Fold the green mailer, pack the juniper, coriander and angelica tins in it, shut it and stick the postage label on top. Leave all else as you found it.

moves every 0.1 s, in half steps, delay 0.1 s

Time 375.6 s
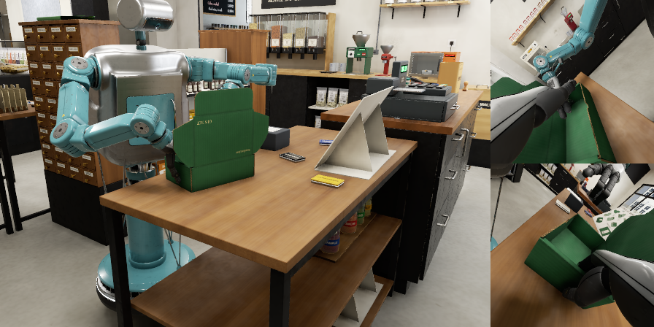C517 R448598531500600500583500555005t515540623i521559624m504561624e365569537 L474571581498600491558509581000t564404579i523431599m505428605e519530670

R506500508502534500500 L555496587508496500500e492486596
R508500508502534500500 L543512593506496498500
R508500508500534500500 L532522597506496498500
R510500510500532500500 L526530598506496498500
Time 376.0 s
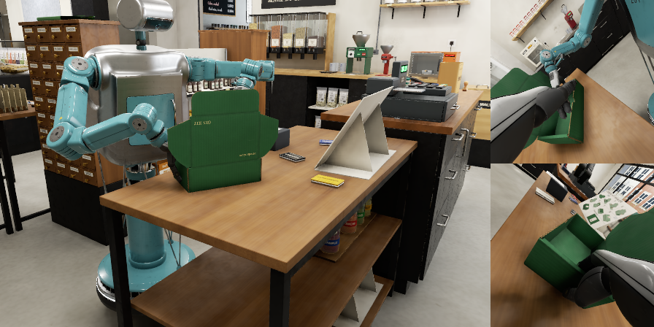C517 R449598532500600501594500534005t515540623i521559624m504561624e362572538 L485570600498600495556505583000t564404579i523431599m505428605e518528690

R512502512500532500500 L526532598506494498500
R514502514500532500500 L524534600506494498500
R516500514498532500500e521536538 L522532594504496498500
R516498518498532500500e545562577 L513520560
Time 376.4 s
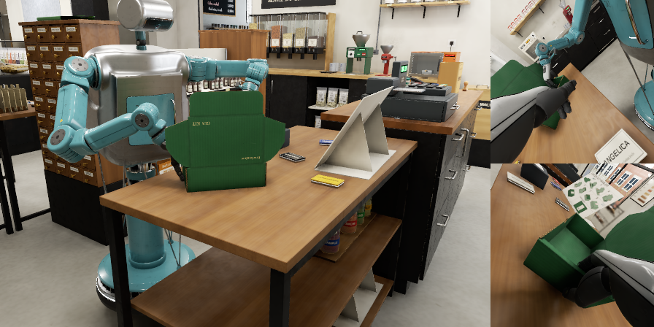C517 R451598534500600501599500511005t515540623i521559624m504561624e361574541 L491576620499600498553502585000t564404579i523431599m505428605e509527711

R512500520500534500500m501495498e556570599 L506508522502498500500
R506502520500530500500e549556593
R500502520500522502500e535536573
R498502514500512502500e519518542
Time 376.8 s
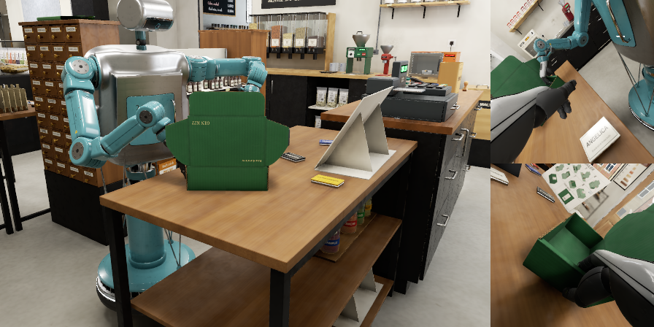C517 R454598538501600500599499488005t515540623i521559624m505561624e371587557 L493579628500600499552501586000t564404579i523431599m505428605e505525719

Re508506516
hold
hold
hold
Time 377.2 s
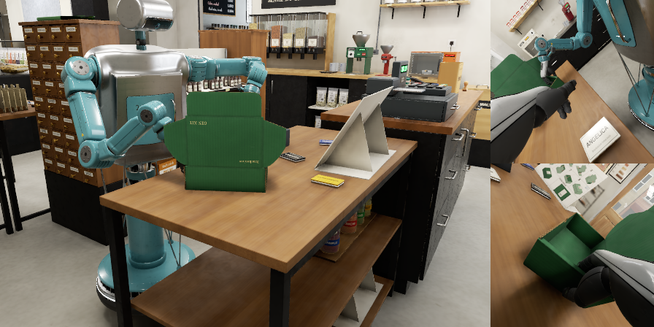C517 R453599540500600500598500483005t515540623i521559624m505561624e373589563 L493579628500600500552501586000t564404579i523431599m505428605e505525718

hold
hold
R498498502
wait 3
Lt502502502i500499503
Lt512522515i499493515m500496505
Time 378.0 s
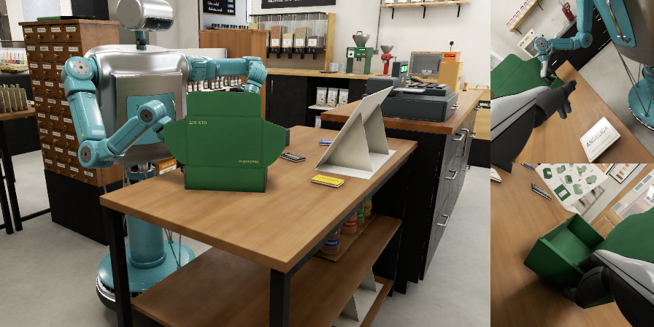C517 R453598540500600500599500483005t515540623i521559624m505561624e373589563 L493579628500600500552501586000t564404580i523431599m505428605e505525718

Lt506553533i499480524m500486513
Lt478580542i499469520m499478516
Lt443585528i499474508m499473513
Lt451553513
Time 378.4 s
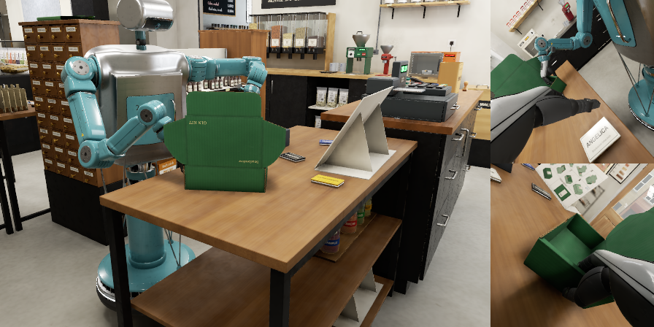C517 R453598540500600500599500483005t515540623i521559624m505561624e373589563 L493579628500600500552501586048t562468620i522401626m504409621e505525718

Lt467530499i500497499m500489502
Lt488512497
Lt493506498i500497499
hold
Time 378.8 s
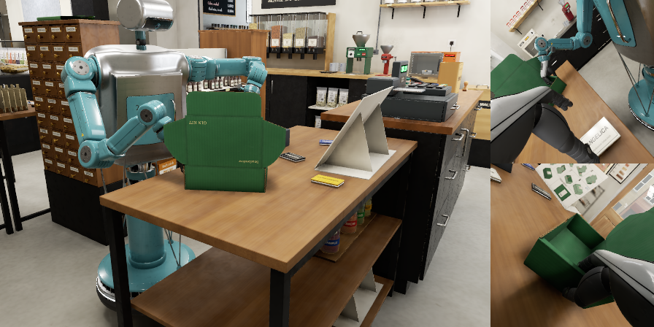C517 R453598540500600500599500483005t515540623i521559624m505561624e373589563 L493579628500600500552501586096t517511624i521397625m504394625e505525718

Rt501504499i500497499m500497499 L500506502500502500500t498491501i500505500m500506500
Rt500501500i500499500m500499500 L498520504500504498500t500489501i500511501m500512500
Rt500499500i500501500m500501500 L498536504t500489500i500511500m500512500
Rt500499500i500502500m500502500 L498548502t500496500i500507499m500505500
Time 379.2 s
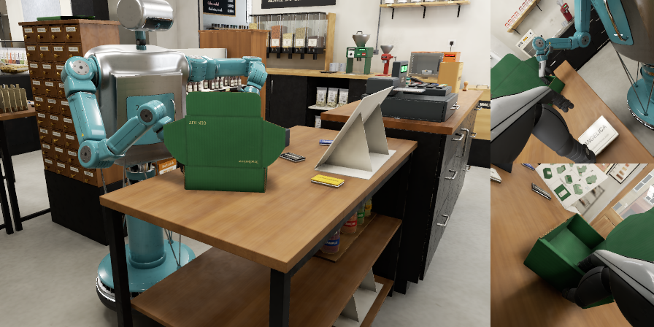C517 R453598540500600500599500483007t515538624i521560625m505561625e373589563 L492582628500600500553500585084t515502624i521405627m504402625e505525718

Rt500498500i500502500m500503500 L500556500t500496500i500500499m500505500
Rt500497500i500503500m500503500 L500558500t500496500i500499500m500501500
R500484500t500488500i500509500m500508500 L500554500t500492500i500502500m500502500
R500458500t500487500m500508500e522490496 L500546500t500498500i500501500m500501500
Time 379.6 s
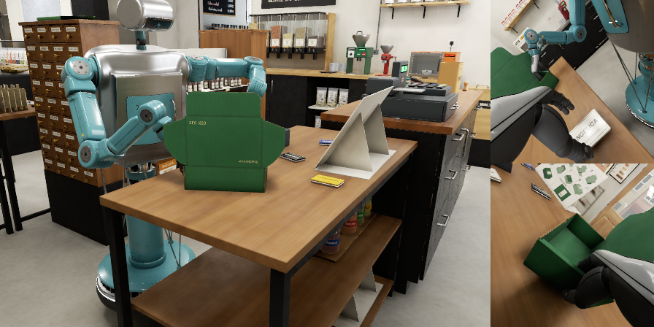C517 R453598540500600500598500483012t515536624i521562625m505564625e373589563 L492592628500600500553500585075t515497624i521408626m504408625e506527717

R498434500498500496500i500506501m500504501e530488496 L502540500t500492500i500507500m500505500
R496424502498500490500e528488496 L502532502t500498500i500503500
R484422506498498484500m499500500e512494498 L500520502t500493500i500508500m500509500
R464426513496494476500 L498508500t500490500i500511500m500512500
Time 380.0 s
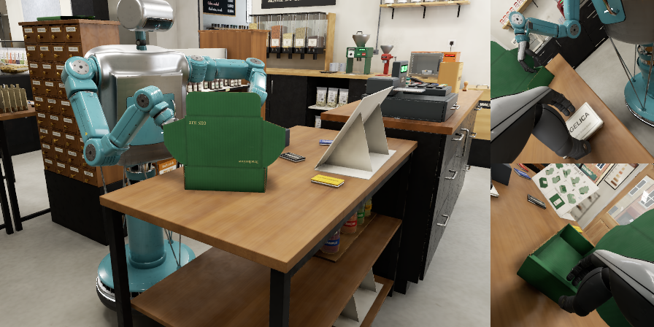C517 R453587540503600500598496483031t515524624i521571625m505571625e378587562 L492600629500600500553500585064t515491624i521413626m504411625e507529715

R444436521496492472500t500499501 Lt500489500i500511500m500512500
R426450527496490470500e438526505 Lt500494500i500508500m500508500
R418460523496488470500e414524497 Lt501490499i500505499m500501499
R414466507496486472500e404518492 Lt502478496i500512498m500503498
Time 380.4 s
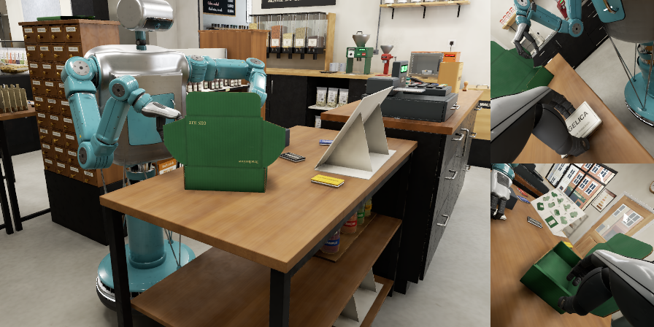C517 R441572545526597497596474489033t515523625i521571626m504571625e372590563 L492601629500600499553500585050t515486625i521421626m504422626e507529715

R412468485498486474500e414510495 Lt502471493i500516497m500506498
R411474463500488478500 Li499517497
R411478449500488480500 Lt502471493i499521496m500511498
R413480441500488482500 Lm500512498
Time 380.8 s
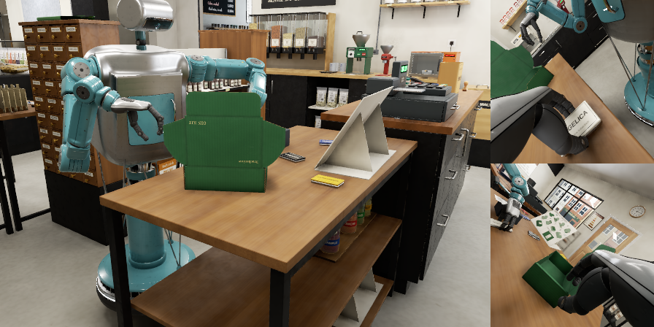C517 R423565541543590499590457498033t515523625i521571626m504571625e354592562 L492601629500600499553500585049t515483624i521420625m504420625e507529715

R415480435502488484500
R417482431502490486500
R417482429502490486500e452478473 L502494500
R419484429500490488500e444470469 L500484500
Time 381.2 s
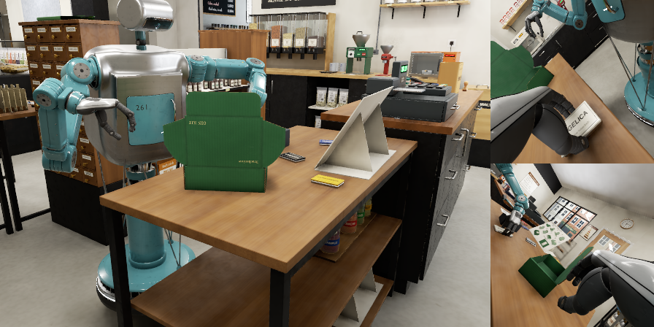C517 R406561528553585503585447505033t515523625i521571626m504571625e343591559 L492601629500600499553500585048t515484624i521421625m504421625e507529715

R419484429500490490500e435464467 L500462498
R421484429502492490500e439460467 L500438498
R421484427502492488500e441454467 L500418500
R421482427500492488500e447450467 L500408500
